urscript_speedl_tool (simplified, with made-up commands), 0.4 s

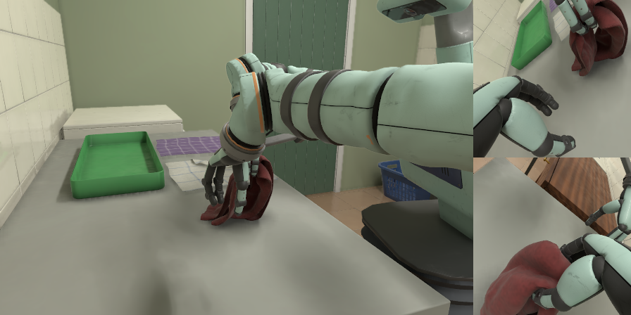R 30 222 695, 0 99 14, -1 14 -99, 25, tips 13 19 104, 18 57 105, 3 57 105. L -15 229 526, 0 100 1, 63 0 -78, 40, tips 13 -13 104, 18 -65 105, 3 -66 105. Base. Camera 346, 0 28 96, 100 0 0

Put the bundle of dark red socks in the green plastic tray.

right: speedl(in_tool([0.000, 0.000, -0.005, 0.00, 0.00, 0.01]), a=5)
right: rq_move(255)
right: set_thumb([0.003, 0.055, -0.016])
right: set_index([-0.003, -0.038, -0.012])
right: set_middle([0.000, -0.019, -0.006])
left: speedl(in_tool([-0.003, 0.005, -0.001, -0.01, -0.01, -0.01]), a=5)
left: rq_move(129)
left: set_thumb([0.000, 0.000, 0.000])
left: set_index([0.000, 0.000, 0.000])
left: set_middle([0.000, 0.000, 0.000])
set_base([0.000, 0.000, 0.000])
